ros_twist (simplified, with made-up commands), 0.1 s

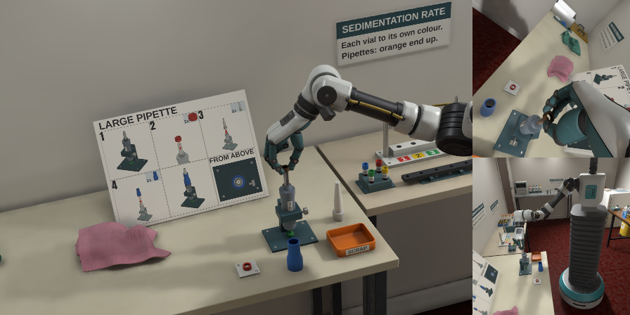R 526 -432 1013, 0 0 -100, 97 25 0, 9, tips 14 36 123, 25 60 124, 6 60 125, -10 43 56, -22 42 51. Base. Camera 384 1065 1910, 15 -86 -50, -99 -12 -10

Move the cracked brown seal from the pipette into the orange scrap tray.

twist: {linear: {x: -0.004, y: 0.000, z: 0.059}, angular: {x: 0.00, y: -0.01, z: -0.24}}
gripper: {position: 0.000}
thumb: {thumb_x: 0.000, thumb_y: -0.015, thumb_z: 0.010}
index: {index_x: 0.000, index_y: 0.000, index_z: 0.000}
middle: {middle_x: 0.000, middle_y: 0.011, middle_z: 0.006}
ring: {ring_x: 0.000, ring_y: 0.000, ring_z: 0.000}
little: {little_x: 0.000, little_y: 0.000, little_z: 0.000}
cmd_vel: {linear: {x: 0.000, y: 0.000}, angular: {z: 0.00}}
